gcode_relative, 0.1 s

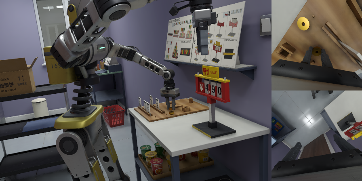R 516 -230 407, 0 0 -100, 0 100 0, 110. L 376 419 27, 0 0 -100, -83 55 0, 29. Base. Camera 433 -1058 465, -17 96 -20, 98 15 -11

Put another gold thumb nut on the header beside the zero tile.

T2 G91 G1 X0.3 Y-0.1 Z6.8 A0.0 B0.0 C0.0 S18.8
